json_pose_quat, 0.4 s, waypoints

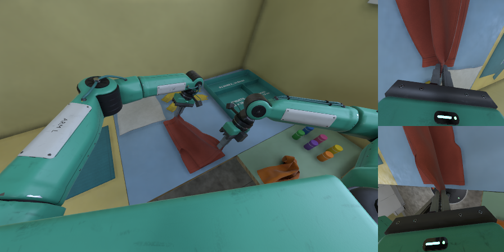R 370 -183 110, -16 44 -89, 29 -84 -46, 3. L 619 -14 64, -15 44 -89, -29 84 46, 6. Base. Head -8 52. Camera 130 -12 584, 61 -8 -79, -14 -99 0
{"right": {"position": [0.370, -0.183, 0.110], "rotation": [0.235, -0.958, -0.162, 0.042], "gripper": 0.003}, "left": {"position": [0.619, -0.014, 0.064], "rotation": [0.038, 0.158, -0.958, -0.235], "gripper": 0.006}, "base": [0.000, 0.000, 0.000], "head": [-0.138, 0.907]}

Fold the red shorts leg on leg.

{"right": {"position": [0.377, -0.202, 0.052], "rotation": [0.280, -0.946, -0.156, 0.049], "gripper": 0.002}, "left": {"position": [0.623, -0.025, 0.037], "rotation": [0.043, 0.158, -0.946, -0.280], "gripper": 0.008}}
